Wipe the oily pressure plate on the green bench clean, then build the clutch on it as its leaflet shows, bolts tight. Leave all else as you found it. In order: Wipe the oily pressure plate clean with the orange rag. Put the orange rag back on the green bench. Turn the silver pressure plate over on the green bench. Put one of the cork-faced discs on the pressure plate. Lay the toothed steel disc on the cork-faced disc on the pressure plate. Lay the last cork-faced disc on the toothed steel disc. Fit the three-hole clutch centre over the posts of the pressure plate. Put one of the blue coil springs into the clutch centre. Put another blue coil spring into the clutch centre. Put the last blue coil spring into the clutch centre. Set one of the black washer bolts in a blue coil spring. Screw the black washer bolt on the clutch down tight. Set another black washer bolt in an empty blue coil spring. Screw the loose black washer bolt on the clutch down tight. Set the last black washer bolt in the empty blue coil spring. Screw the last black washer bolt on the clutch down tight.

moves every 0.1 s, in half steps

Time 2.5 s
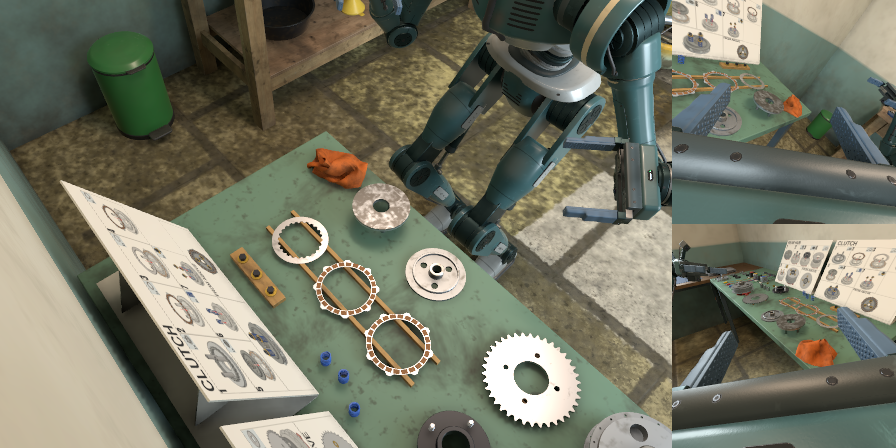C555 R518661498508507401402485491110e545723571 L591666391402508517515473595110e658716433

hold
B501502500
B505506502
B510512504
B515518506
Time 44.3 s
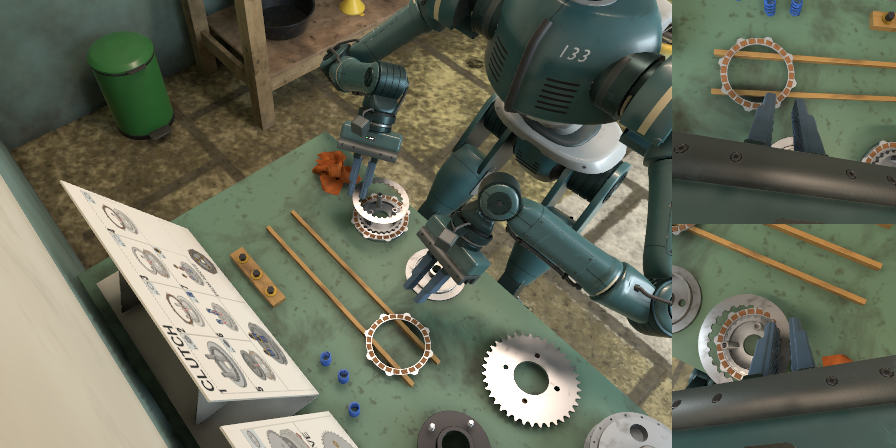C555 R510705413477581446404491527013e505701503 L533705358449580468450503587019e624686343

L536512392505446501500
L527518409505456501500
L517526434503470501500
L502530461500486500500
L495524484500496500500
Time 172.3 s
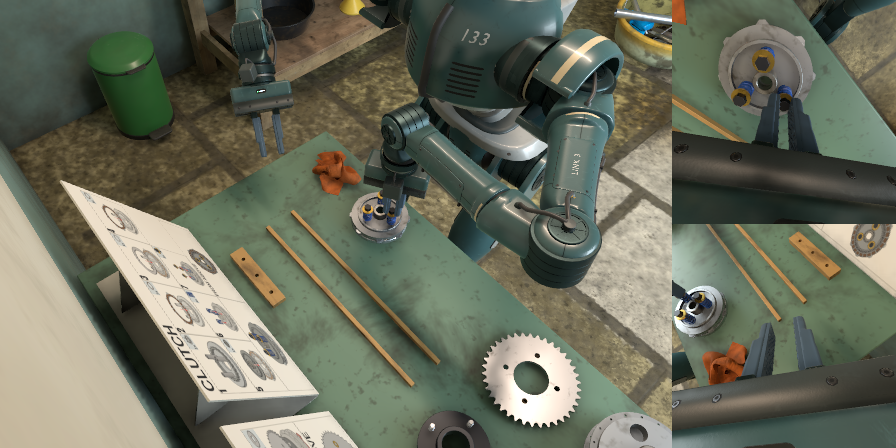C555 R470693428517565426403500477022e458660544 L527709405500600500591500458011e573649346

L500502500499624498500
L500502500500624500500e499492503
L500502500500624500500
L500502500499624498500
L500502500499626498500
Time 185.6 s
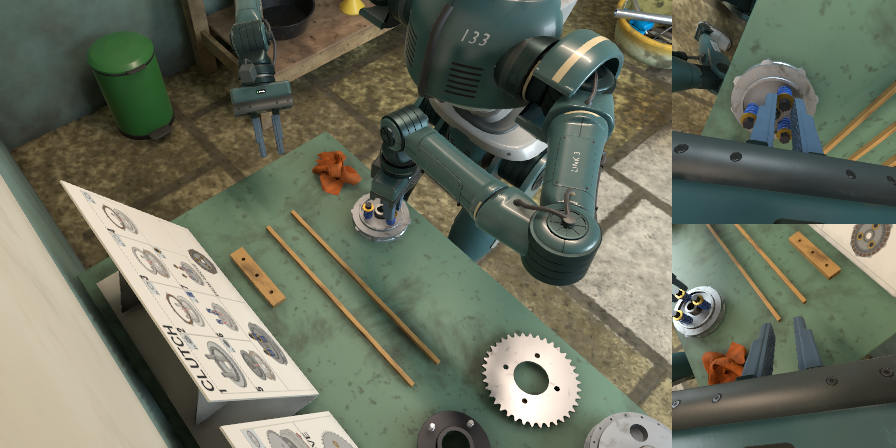C555 R470693428517565426403500477022e458660544 L528710405500600499448499415021e572647347

hold
L500498500
L500496500500498500500
L501482497501494502500
L499470494504486502500
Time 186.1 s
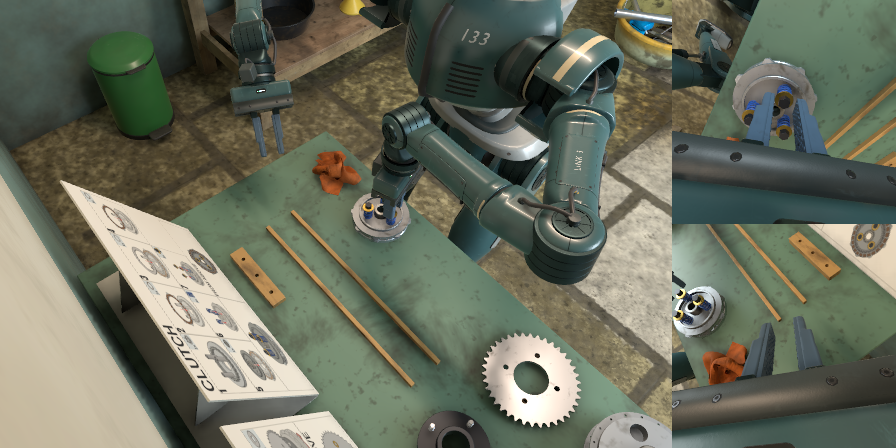C555 R470693428517565426403500477022e458660544 L528707405499600500450500414022e573646346

L497472488508472505500
L496484481510456508500
L496488474513438511500
L495488468517424513500
L494486462523412514500
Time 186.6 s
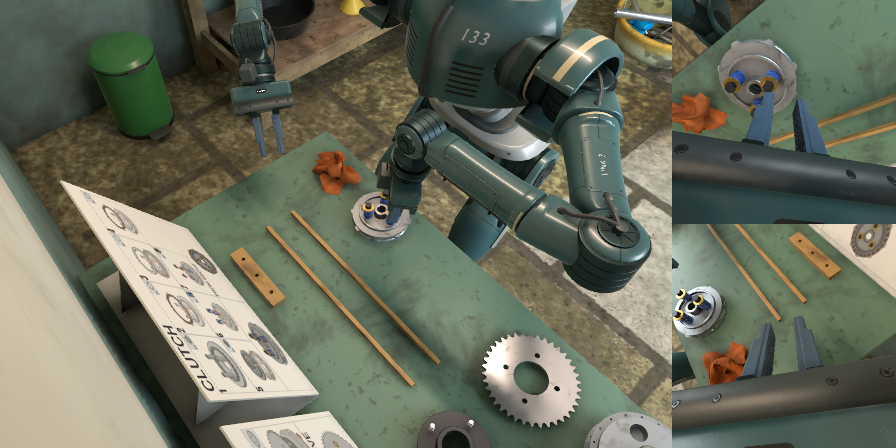C555 R470693428517565426403500477022e458660544 L527703400490599508491507401022e585646343

L493484457527404514500e585506494
L492484456532400511500e589502496
L491484454540398509540
L491486454544400507540
L491486454545402506540
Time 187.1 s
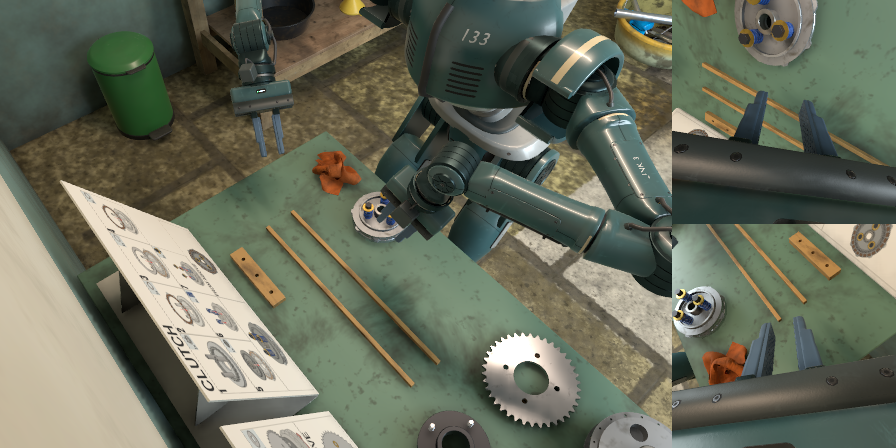C555 R470693428517565426403500477022e458660544 L525698387466592519574538444040e608649343

L492486456550404502534
L493486453557406501500
L493486453562410498500
L494486455563414497500
L493490457566420493500
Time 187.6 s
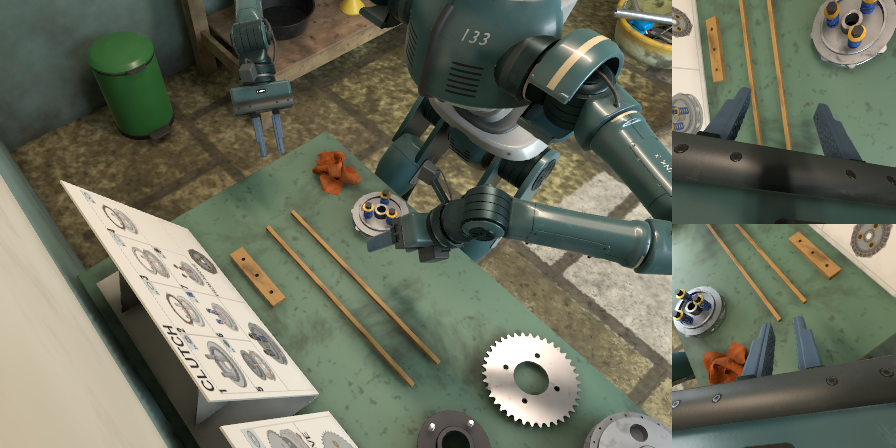C555 R470693428517565426403500477022e458660544 L523695374446579529582542538070e625651347

L493490457568428492500
L494492462561438494500
L495494468552446494500
L496496477541458494500
L498496480532468495500
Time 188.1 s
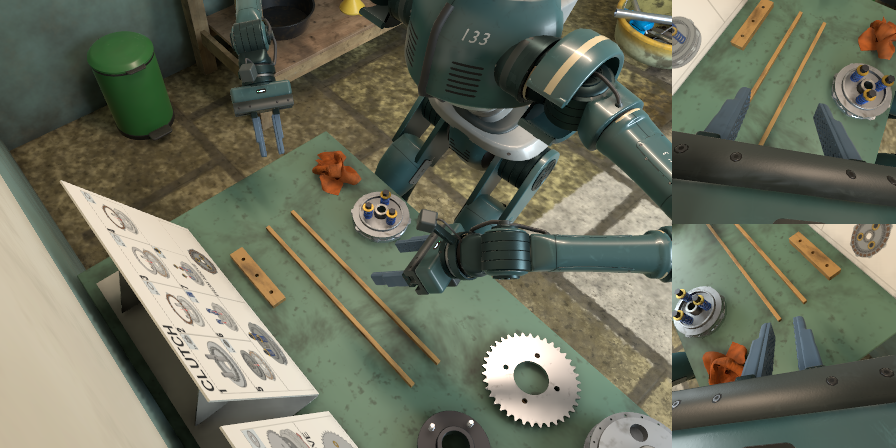C555 R470693428517565426403500477022e458660544 L522693366434567534552507585070e632652350

L498496485521480497500
L499498491512488500500
L499500498504494500500
hold
hold
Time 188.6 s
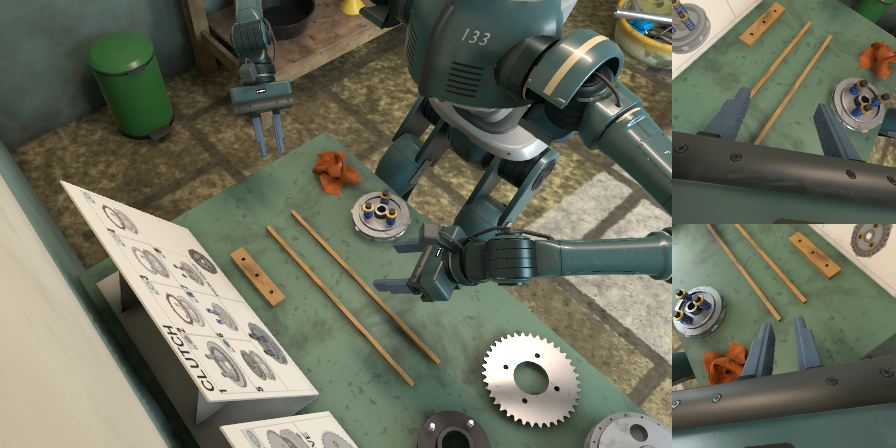C555 R470693428517565426403500477022e458660544 L522693364432565534544500590070e633652351

hold
hold
hold
hold
hold
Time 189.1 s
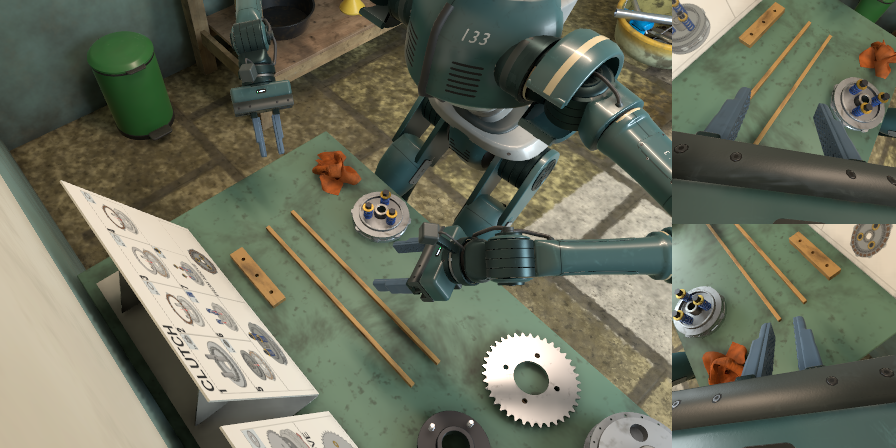C555 R470693428517565426403500477022e458660544 L522693364432565534544500590070e633652351

hold
hold
hold
hold
hold
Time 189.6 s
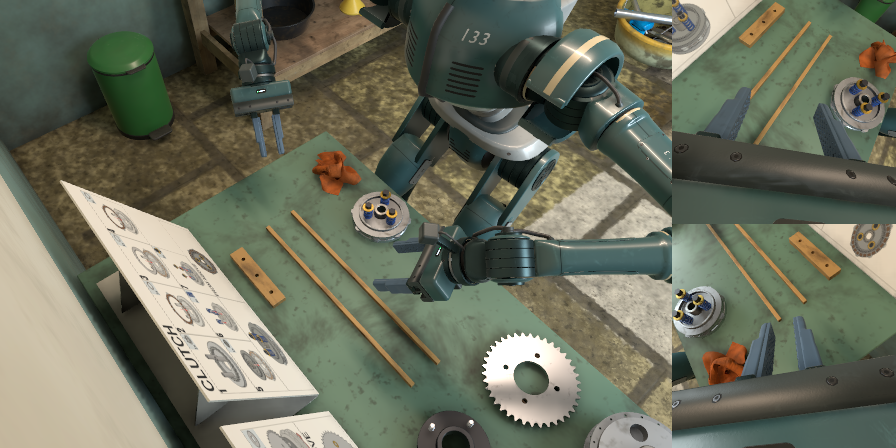C555 R470693428517565426403500477022e458660544 L522693364432565534544500590070e633652351

done
